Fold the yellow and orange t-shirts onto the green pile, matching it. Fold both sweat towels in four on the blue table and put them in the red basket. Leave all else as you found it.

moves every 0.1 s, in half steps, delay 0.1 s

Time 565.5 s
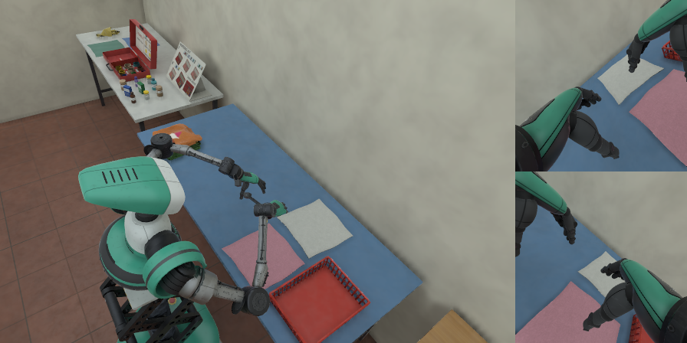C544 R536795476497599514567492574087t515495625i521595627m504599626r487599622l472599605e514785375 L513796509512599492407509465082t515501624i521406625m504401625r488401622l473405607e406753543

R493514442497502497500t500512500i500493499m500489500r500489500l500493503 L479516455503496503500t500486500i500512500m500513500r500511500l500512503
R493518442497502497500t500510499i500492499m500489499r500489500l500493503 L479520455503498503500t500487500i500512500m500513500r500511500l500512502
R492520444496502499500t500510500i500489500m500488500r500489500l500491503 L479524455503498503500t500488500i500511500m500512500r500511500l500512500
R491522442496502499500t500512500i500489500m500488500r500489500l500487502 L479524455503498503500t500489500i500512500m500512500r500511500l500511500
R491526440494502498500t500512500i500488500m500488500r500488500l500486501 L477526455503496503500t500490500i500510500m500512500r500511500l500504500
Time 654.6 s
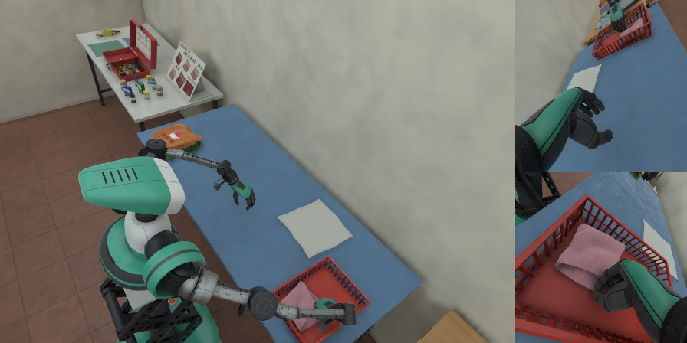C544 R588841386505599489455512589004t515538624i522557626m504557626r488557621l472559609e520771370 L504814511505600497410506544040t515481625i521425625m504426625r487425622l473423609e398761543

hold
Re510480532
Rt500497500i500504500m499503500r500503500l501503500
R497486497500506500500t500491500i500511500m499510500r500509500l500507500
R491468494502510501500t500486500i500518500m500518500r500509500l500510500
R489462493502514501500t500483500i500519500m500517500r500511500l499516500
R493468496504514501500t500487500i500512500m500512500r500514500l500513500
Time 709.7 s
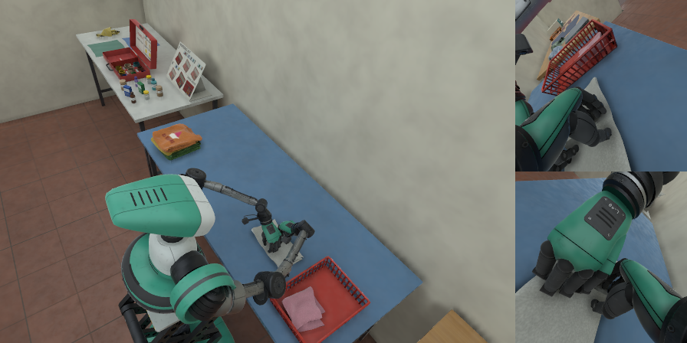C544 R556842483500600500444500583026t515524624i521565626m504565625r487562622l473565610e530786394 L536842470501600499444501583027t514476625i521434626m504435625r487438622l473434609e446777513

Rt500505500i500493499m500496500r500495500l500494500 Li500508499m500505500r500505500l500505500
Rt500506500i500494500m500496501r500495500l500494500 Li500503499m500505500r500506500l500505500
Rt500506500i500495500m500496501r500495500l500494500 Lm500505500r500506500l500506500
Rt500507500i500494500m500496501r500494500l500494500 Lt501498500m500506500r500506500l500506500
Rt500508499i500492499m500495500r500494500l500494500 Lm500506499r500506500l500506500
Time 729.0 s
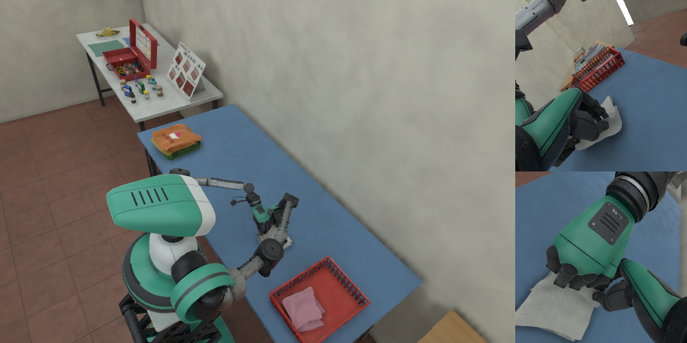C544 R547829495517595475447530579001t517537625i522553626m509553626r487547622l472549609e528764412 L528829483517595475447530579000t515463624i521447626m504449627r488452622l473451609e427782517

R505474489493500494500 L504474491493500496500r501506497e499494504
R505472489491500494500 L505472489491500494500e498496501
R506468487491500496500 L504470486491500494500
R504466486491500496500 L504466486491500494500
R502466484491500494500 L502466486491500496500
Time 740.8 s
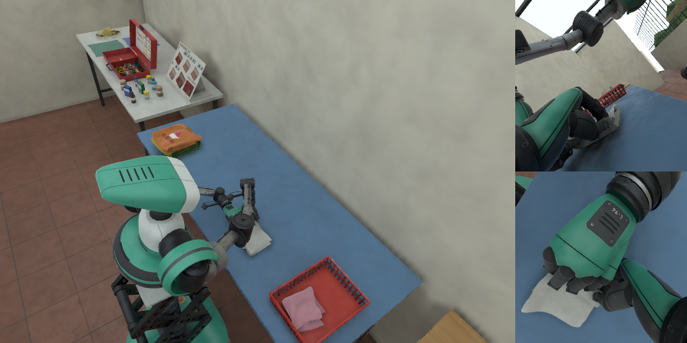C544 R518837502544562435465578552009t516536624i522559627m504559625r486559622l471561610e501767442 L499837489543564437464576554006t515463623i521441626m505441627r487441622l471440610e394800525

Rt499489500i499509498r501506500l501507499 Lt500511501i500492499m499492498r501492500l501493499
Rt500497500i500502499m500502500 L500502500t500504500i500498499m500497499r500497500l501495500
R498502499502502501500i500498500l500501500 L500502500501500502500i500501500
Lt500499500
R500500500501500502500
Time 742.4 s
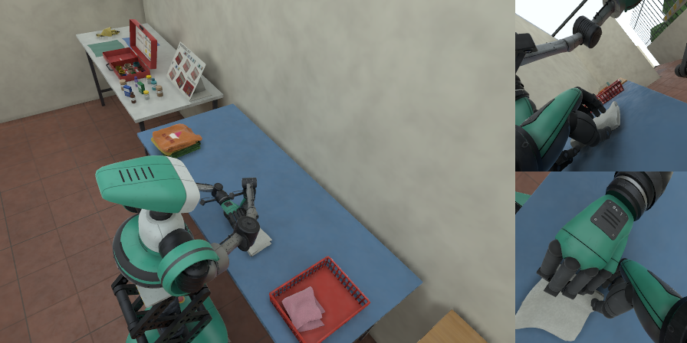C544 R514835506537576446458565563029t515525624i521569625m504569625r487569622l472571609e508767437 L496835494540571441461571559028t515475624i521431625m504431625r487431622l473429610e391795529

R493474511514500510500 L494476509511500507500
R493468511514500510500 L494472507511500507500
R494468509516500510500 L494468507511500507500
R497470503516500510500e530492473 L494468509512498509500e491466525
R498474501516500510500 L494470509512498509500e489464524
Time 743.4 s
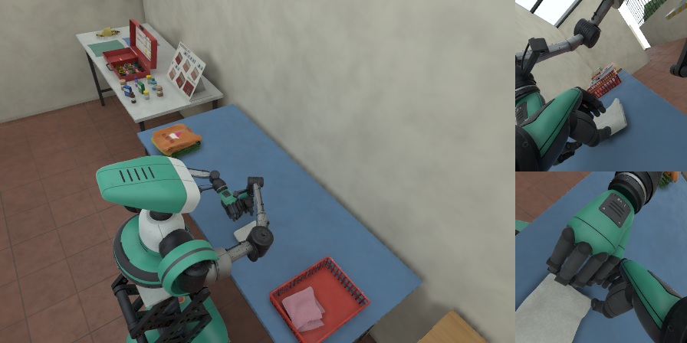C544 R512824509524591466449541576029t515525624i521569625m504569625r487569622l472571609e520766426 L491824501532585457449553568028t515475624i521431625m504431625r487431622l473429610e383780537

R503490490509500506500 L479484525508492508500
R503490488509502506500 L478484527509492506500
R501490488509502506500 L478486527509492506500
R501492488507500504500 L478486527509492506500
R502494486507500504500 L478486527510490509500
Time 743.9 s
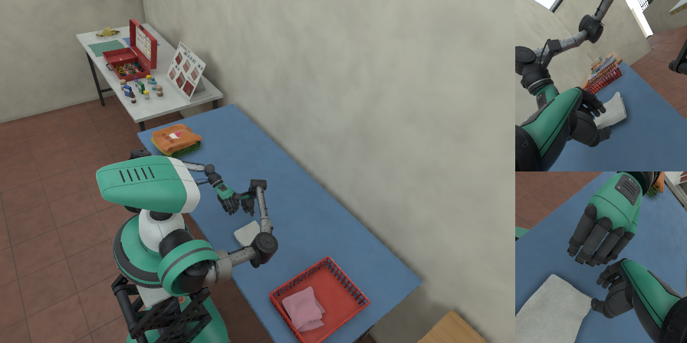C544 R513822507518595473448532579029t515525624i521569625m504569625r487569622l472571609e523768419 L485820508529590467440544567028t515475624i521431625m504431625r487431622l473429610e377771539

R502496486509500506500 L478486527510492509500
R502496486509500506500 L479488525509492506500
R502498486507500506500 L481488524507492506500
R500498485507500506500 L481488524506492508500
R500500485507500506500 L484486523508490508500
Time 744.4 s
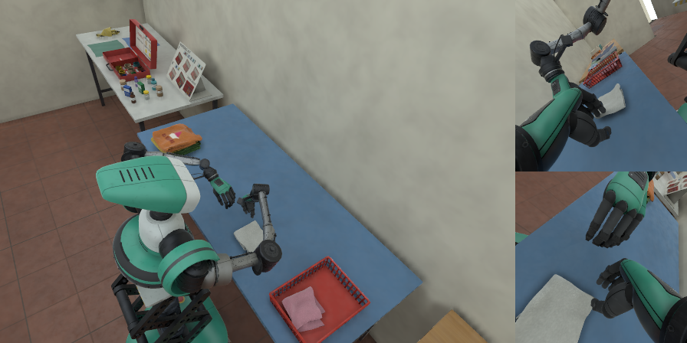C544 R513821503514597480446524581029t515525624i521569625m504569625r487569622l472571609e526770412 L480817515525594476432535565028t515475624i521431625m504431625r487431622l473429610e372762540

R498500483507500504500 L484486521508486508500
R497502481505500503500 L487486519506486508500
R495504480505500503500 L487488519506486508500
R495504480505500505500 L487490519506488508500
R495504478505500505500 L487490517506488508500
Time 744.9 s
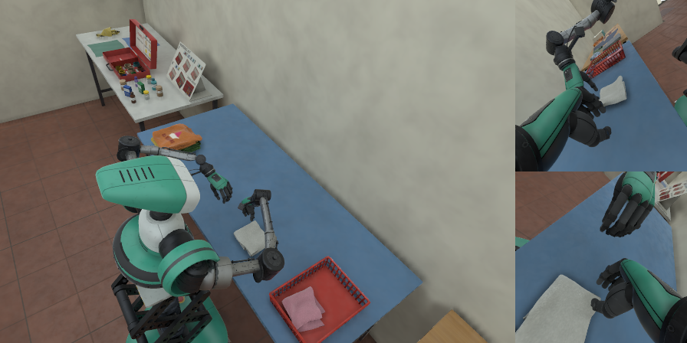C544 R512822499510598485445518582029t515525624i521569625m504569625r487569622l472571609e528772405 L476814521521597484423526558028t515475624i521431625m504431625r487431622l473429610e368754539

R494506478505500503500 L487490517506488508500
R495506478505500503500 L490490516506488508500
R495506478505500503500 L489492518507490506500
R495506480505500503500 L490492516505490505500
R495504486e505498483
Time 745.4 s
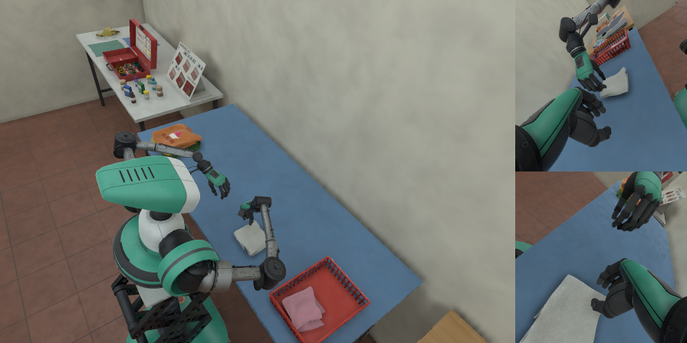C544 R511824494507599490445512583029t515525624i521569625m504569625r487569622l472571609e529775397 L473812525516598491416518551028t515475624i521431625m504431625r487431622l473429610e365748538

L497496503
hold
hold
hold
L501500498
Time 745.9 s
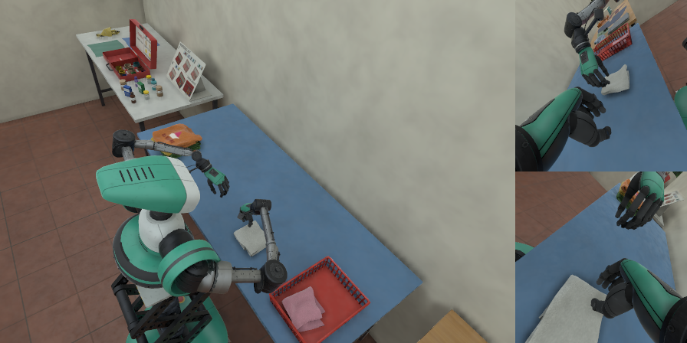C544 R510824493507599491445512583029t515525624i521569625m504569625r487569622l472571609e530774396 L472811526516598491416518551028t515475624i521431625m504431625r487431622l473429610e365747538

R500502500t500495500i500506500m500506500r500506500l500506500
R500510500t500489500i500511500m500511500r500511500l501509500
R500516500i500509500m500509500l500508500
R500518500t500494500l500505500
R500518500499500502500
R500520500
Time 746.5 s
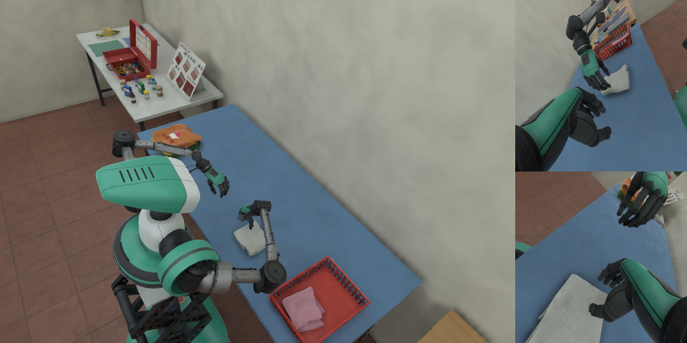C544 R510827493507599491445512583050t515514624i521579625m504579625r487579622l472581609e529776396 L472811526516598491416518551028t515475624i521431625m504431625r487431622l473429610e365748538

R500522500
R500524500
R500524500502500501500
R500522500
R500520500
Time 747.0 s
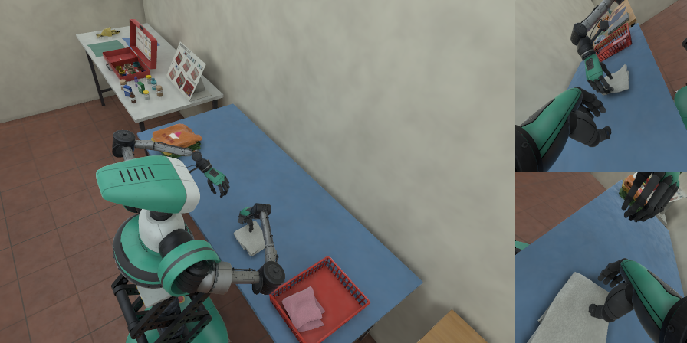C544 R510833493506599491445511583050t515514624i521579625m504579625r487579622l472581609e528778396 L472811526516598491416518551028t515475624i521431625m504431625r487431622l473429610e365748538

R500518500
R502518501
R500518500
R500512500
R498506499500498500500
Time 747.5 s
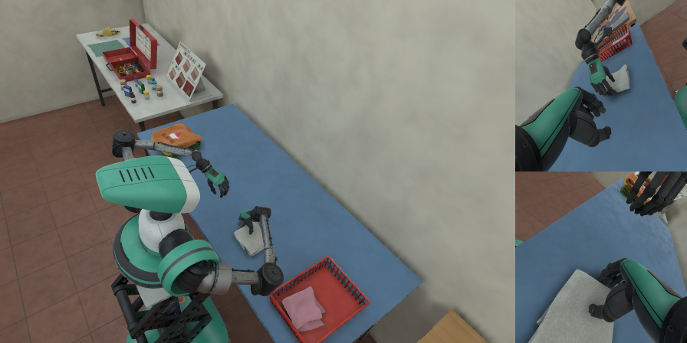C544 R511838493506599491445511583050t515514624i521579625m504579625r487579622l472581609e527780396 L472811526516598491416518551028t515475624i521431625m504431625r487431622l473429610e365748538

hold
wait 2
R500500500
R500502500
R500504500
R501506498
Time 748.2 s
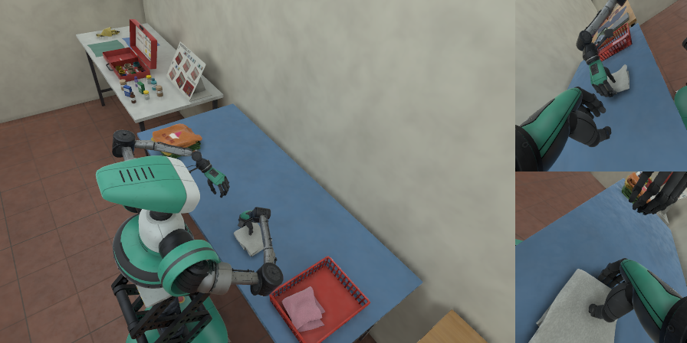C544 R510839493506599491444511582050t515514624i521579625m504579625r487579622l472581609e527781397 L472811526516598491416518551028t515475624i521431625m504431625r487431622l473429610e365748538

R501506498
R501506498
R500506500
R500506500
R500506500
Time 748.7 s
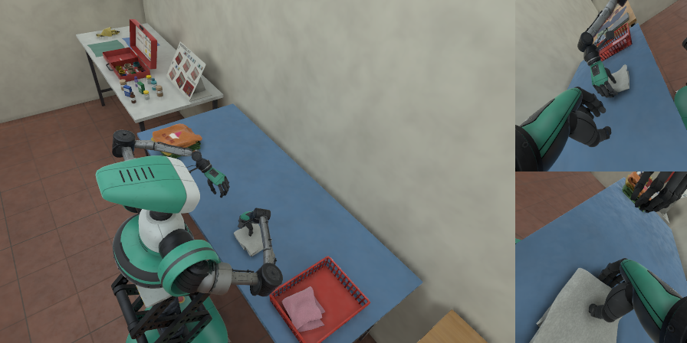C544 R511841493506599491444511582050t515514624i521579625m504579625r487579622l472581609e527781397 L472811526516598491416518551028t515475624i521431625m504431625r487431622l473429610e365748538

R501506498
hold
R501504498
R500504500
hold
hold
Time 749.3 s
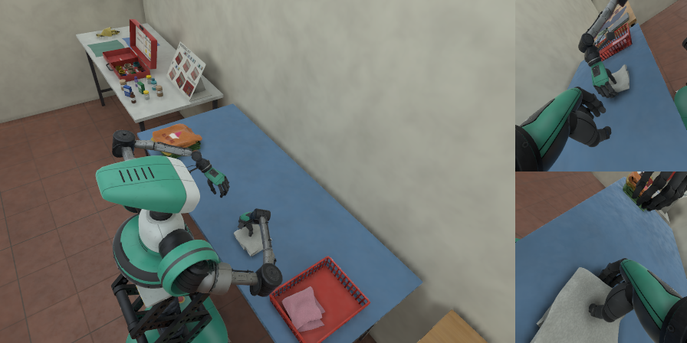C544 R511841493506599491444511582050t515514624i521579625m504579625r487579622l472581609e526781397 L472811526516598491416518551028t515475624i521431625m504431625r487431622l473429610e365748538

hold
Rt500503500i500498500m500498500r500498500l500499500
Rt500506500i500495500m500495500r500495500l500495500
Ri500495500m500495500r500495500
R500502500501500502500i500495500m500495500r500494500l500495500
R500504500t500505500i500495500m500495500r500494500l500495500
Ri500495500m500495500r500494500l500495500
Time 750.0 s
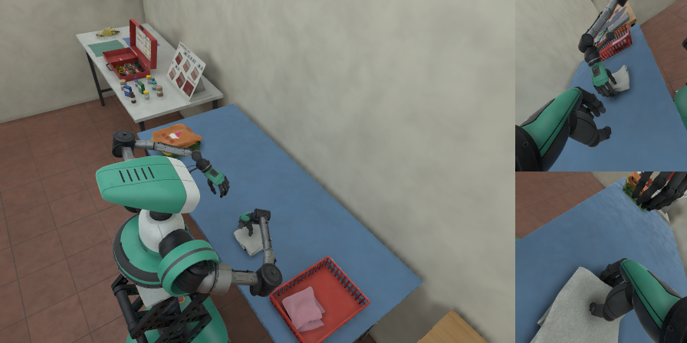C544 R511841493506599491444511582039t515517625i521571625m504571625r487570622l472574609e526782397 L472811526516598491416518551028t515475624i521431625m504431625r487431622l473429610e365748538

Rt500505500i500495500m500495500r500494500l500495500
Rt500506500i500495500m500495500r500494500l500495500
Ri500494500m500495500r500494500l500495500
R500506500t500502500i500494500m500495500r500494500l500495500
Ri500494500m500495500r500494500l500495500
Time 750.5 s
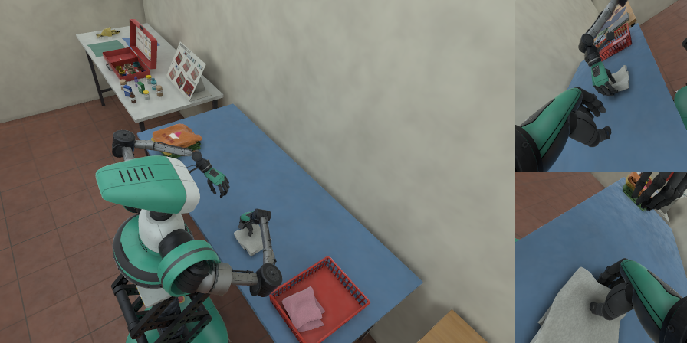C544 R511841493506599491444511582030t515518625i521564626m504564625r487562622l472566609e526782397 L472811526516598491416518551028t515475624i521431625m504431625r487431622l473429610e365748538

R500504500i500494500m500495500r500494500l500495500
Ri500494500m500495500r500494500l500494500
Ri500493500m500495500r500494499l500494500
Ri500492499m500494499r500494499l501494500
Ri500491499m500494500r500494500l501494500
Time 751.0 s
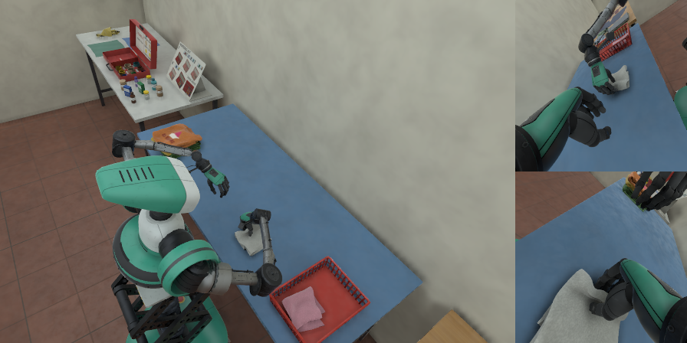C544 R511841493506599491444511582024t515517625i521555626m504556625r487552622l472556609e526782397 L472811526516598491416518551028t515475624i521431625m504431625r487431622l473429610e365748538

Ri500491498m500494499r500495500l500494500
R501506498m500494500r500496500l500494500
Rm500494499
Rt501508499i500498499m500497499
Rt502523496i499492497m500497498
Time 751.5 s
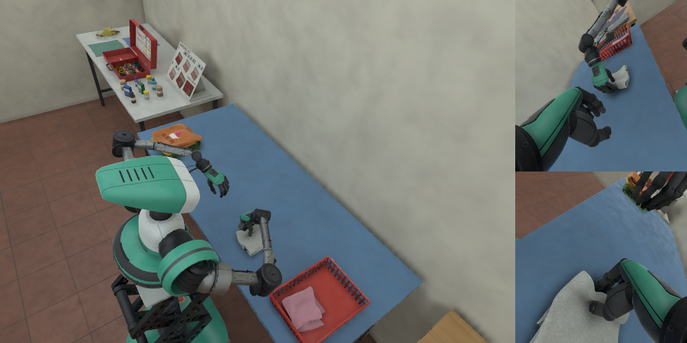C544 R511841493506599491444511582018t515516625i521550625m504550626r487548622l472550610e526782397 L472811526516598491416518551028t515475624i521431625m504431625r487431622l473429610e365748538

Rt503537490i498484493m501493496
Rt505548481i497477488m501489494
R498504499t504544481i497478488m501489494
Rm502489494
Rt504542481m502488495
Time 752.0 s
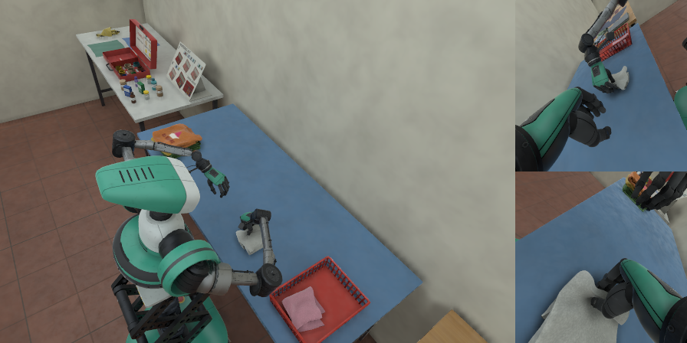C544 R511841493506599491444511582006t516527624i521548625m503548625r487548622l472549609e526782396 L472811526516598491416518551028t515475624i521431625m504431625r487431622l473429610e365748538

Rt504543481
Rm502488494
hold
Rt504543480
hold
R498504499
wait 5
R498506499
hold
hold
R498504499
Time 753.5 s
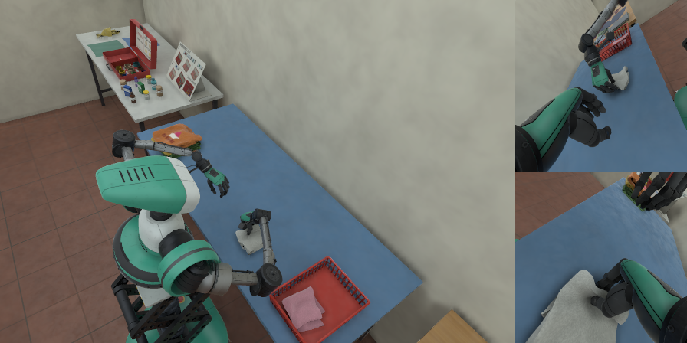C544 R511841493506599491444511582005t517528624i522549625m505548626r487548622l472549609e526782396 L472811526516598491416518551028t515475624i521431625m504431625r487431622l473429610e365748538

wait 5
R499496498
R499488498
R501480496502500501500
R503474497
R503470495502502501500
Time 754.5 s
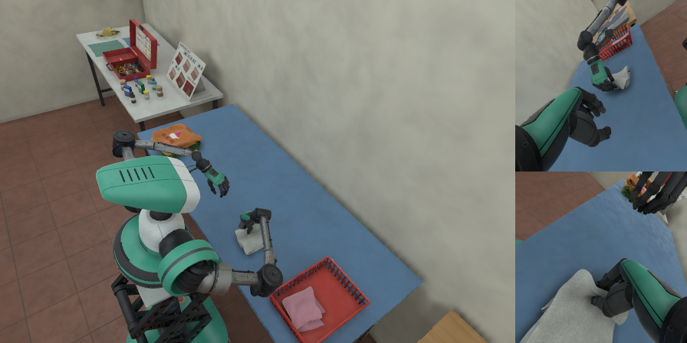C544 R511838493505600492444510582005t517529624i522549625m505548626r487548622l472549609e527781395 L472811526516598491416518551028t515475624i521431625m504431625r487431622l473429610e365748538

R501468496501502502500
R501470496501500502500
R501472496
R503476497502500501500
R503478497
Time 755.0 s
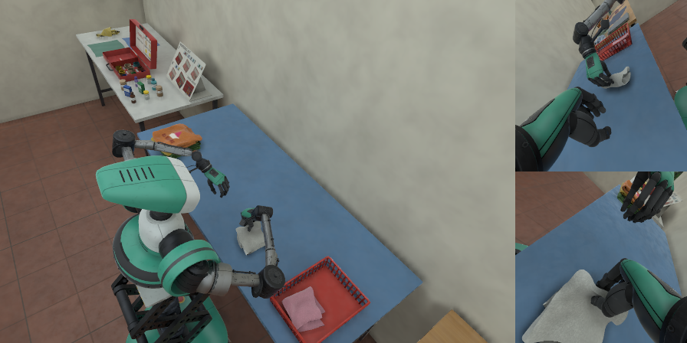C544 R511830492504600494444508583005t517529624i522549625m505548626r487548622l472549609e529778393 L472811526516598491416518551028t515475624i521431625m504431625r487431622l473429610e365748538

R501486498
hold
hold
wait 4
R499500502
hold
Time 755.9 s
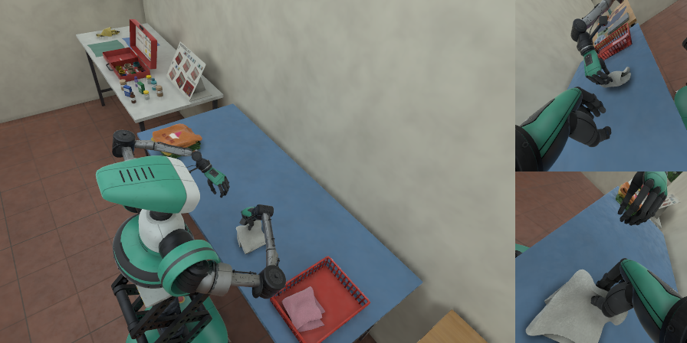C544 R511829492504600494444507583005t517529624i522549625m505548626r487548622l472549609e529778393 L472811526516598491416518551028t515475624i521431625m504431625r487431622l473429610e365748538

hold
hold
R506484493502500501500
R512468487
R517458482501500502500
R517458482501500502500
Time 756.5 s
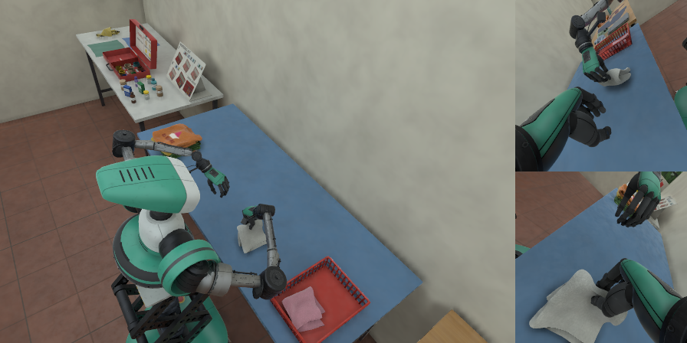C544 R514823489503600495444506583005t517529624i522549625m505548626r487548622l472549609e530776390 L472811526516598491416518551028t515475624i521431625m504431625r487431622l473429610e365748538

R520458480501500502500
R522456481503500503500
R522454479e510476478
R525450478
R528448479502500501500
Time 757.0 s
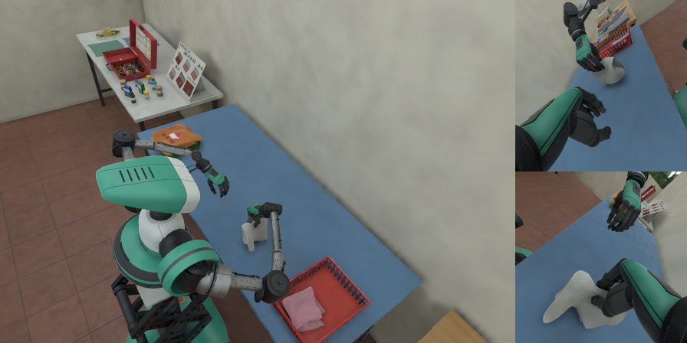C544 R519812485502600497444503583005t517529624i522549625m505548626r487548622l472549609e532771385 L472811526516598491416518551028t515475624i521431625m504431625r487431622l473429610e365747538

R532448482501500502500
R536446483501500502500
R538448481501500502500
R540452482
R541456480
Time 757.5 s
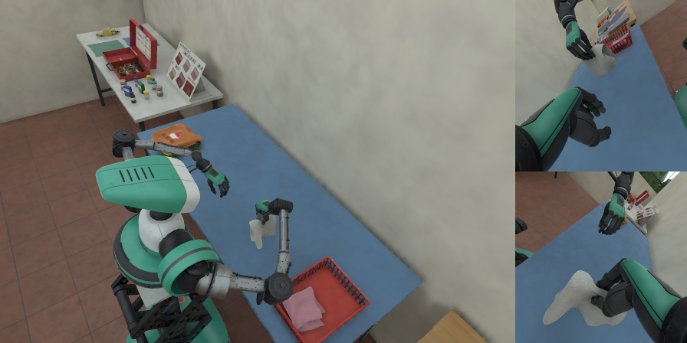C544 R528799480500600500444500583005t517529624i522550625m505548626r487548622l472549609e534767381 L472811526516598491416518551028t515475624i521431625m504431625r487431622l473429610e365748538

R542462480502500501500
R542468480
R544474481501500502500
R544476483501500502500
R544480483
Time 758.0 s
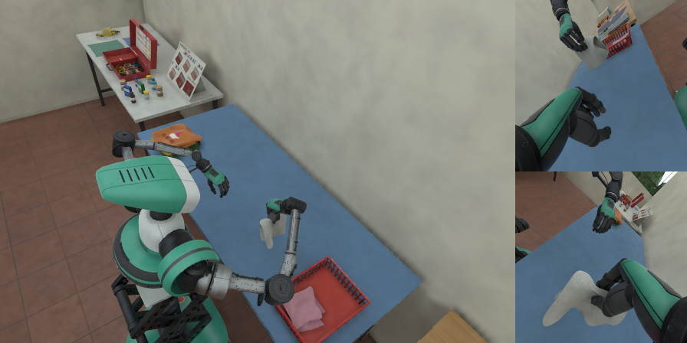C544 R539791475499600502444498583005t517529624i522550625m505548626r487548622l472549609e534764379 L472811526516598491416518551028t515475624i521431625m504431625r487431622l473429610e365748538

R542482482502500501500
R542484482
R540488484502500501500e503488497
R525492490e502490499
Re501494498
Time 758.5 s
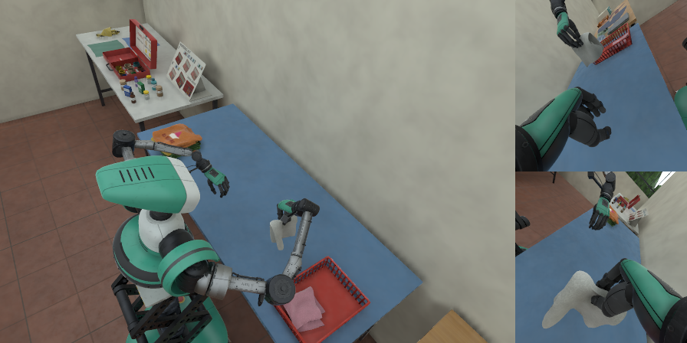C544 R549788471498600503444496583005t517529624i522550626m505548626r487548622l472549609e535762378 L472811526515598491416518551028t515475624i521431625m504431625r487431622l473429610e365748538

hold
R500500500
hold
hold
hold
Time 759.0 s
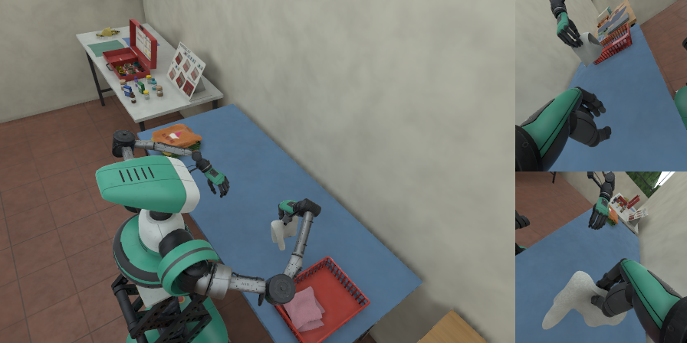C544 R549788471498600503444496583005t517529624i522550626m505548626r487548622l472549609e535761378 L472811526516598491416518551028t515475624i521431625m504431625r487431622l473429610e365748538

hold
hold
hold
hold
hold
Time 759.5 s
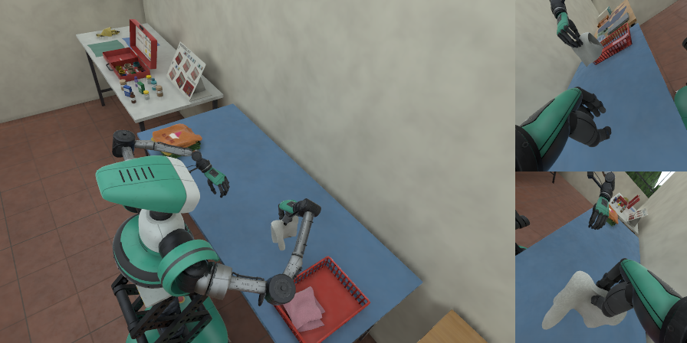C544 R549788471498600503444496583005t517529624i522550626m505548626r487548622l472549609e535761378 L472811526516598491416518551028t515475624i521431625m504431625r487431622l473429610e365747538

hold
hold
B500494500
B501481500
B502466500
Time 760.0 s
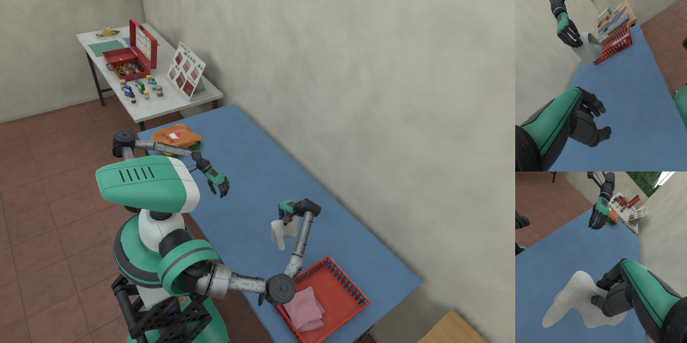C544 R549788470499600503444497583005t517529624i522550626m505548626r487548622l472549609e537761375 L473812525516598491416519551028t515475624i521431625m504431625r487431622l473429610e367747536

B503454499
B504447499
B504447499
B503453500
B502464500
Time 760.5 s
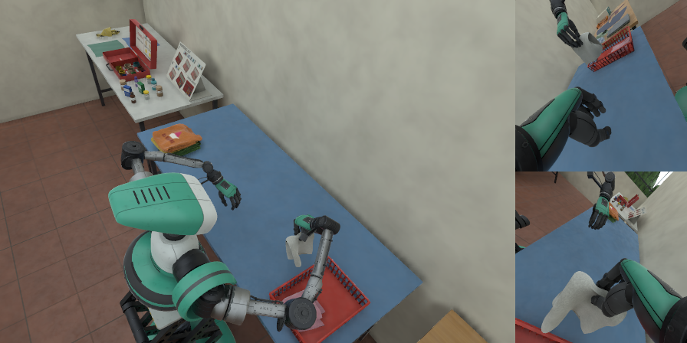C544 R568788447498600503444496583005t517529624i522550626m505548626r487548622l472549609e552761355 L491811502515598492416517551028t515475624i521431625m504431625r487431622l473429610e382748517

B501479500
hold
hold
hold
hold
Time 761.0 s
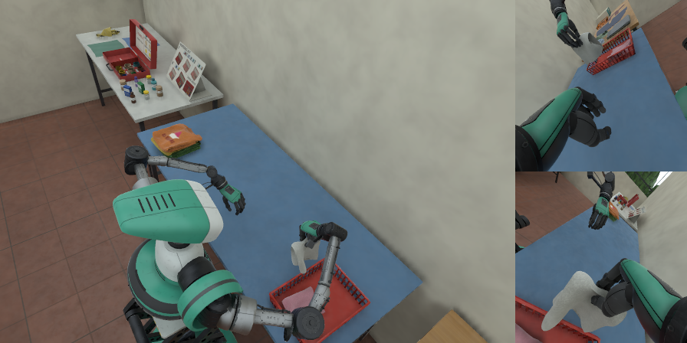C544 R568788445498600503444497583005t517529624i522550626m505548626r487548622l472549609e555761351 L492812500516598491416518551028t515475624i521431625m504431625r487431622l473429610e386747512

hold
hold
hold
hold
hold
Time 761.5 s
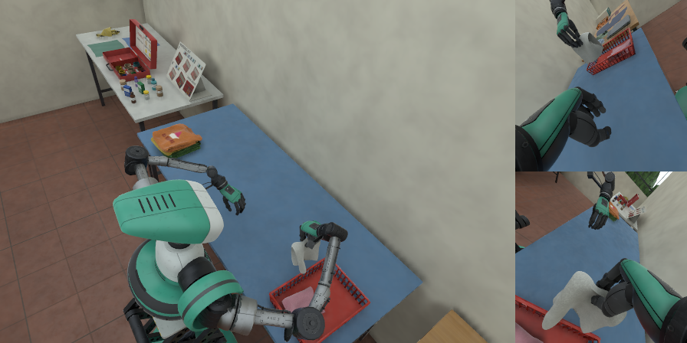C544 R569788445498600503444496583005t517529624i522550626m505548626r487548622l472549609e555761351 L493811500516598491416518551028t515475624i521431625m504431625r487431622l473429610e386747512

hold
hold
hold
hold
hold
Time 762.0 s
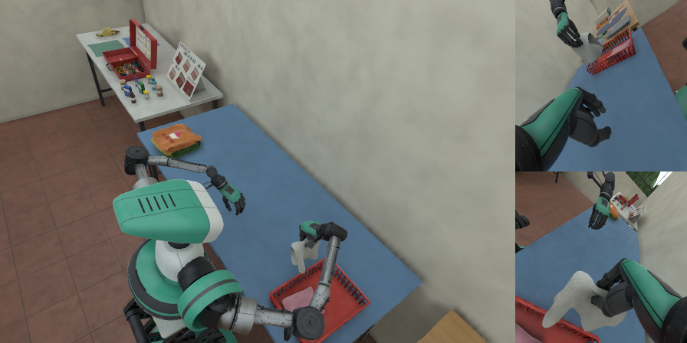C544 R569788445498600503444496583005t517529624i522550626m505548626r487548622l472549609e555761351 L493811500516598491416518551028t515475624i521431625m504431625r487431622l473429610e386747512

hold
hold
hold
hold
hold
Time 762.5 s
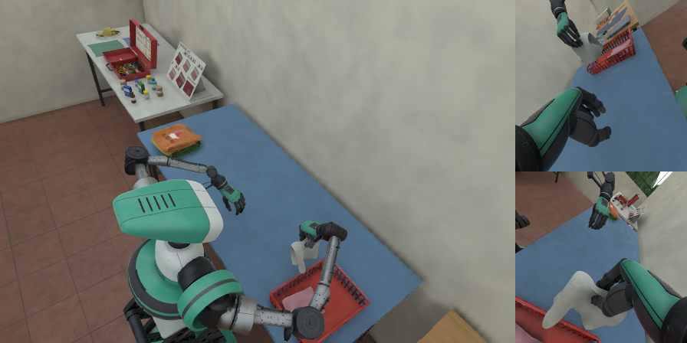C544 R569788445498600503444496583005t517529624i522550626m505548626r487548622l472549609e555761351 L493811500516598491416518551028t515475624i521431625m504431625r487431622l473429610e386747512

hold
hold
hold
hold
hold
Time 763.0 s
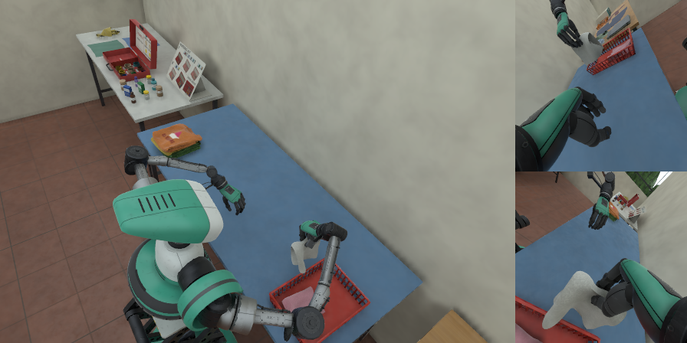C544 R569788445498600503444496583005t517529624i522550626m505548626r487548622l472549609e555761351 L493811500516598491416518551028t515475624i521431625m504431625r487431622l473429610e386747512

hold
hold
hold
hold
hold
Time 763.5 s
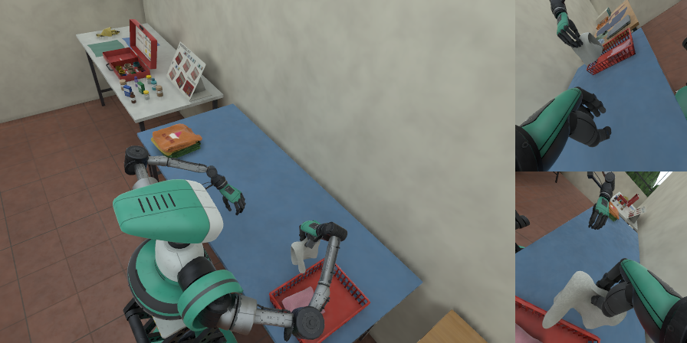C544 R569788445498600503444496583005t517529624i522550626m505548626r487548622l472549609e555761351 L493811500516598491416518551028t515475624i521431625m504431625r487431622l473429610e386747512

hold
hold
R508496492
R519494484
R524492479498500499500
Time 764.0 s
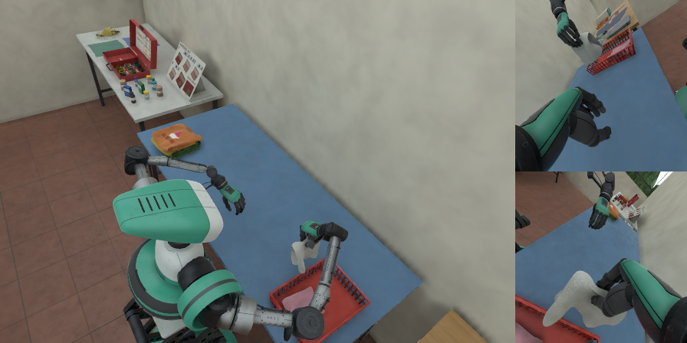C544 R571787443498600503445496583005t517529624i522550626m505548626r487548622l472549609e555761351 L493811500516598491416518551028t515475624i521431625m504431625r487431622l473429610e386747512

R524494479
R524494481
R524496481
R524496479499500498500
R525496478
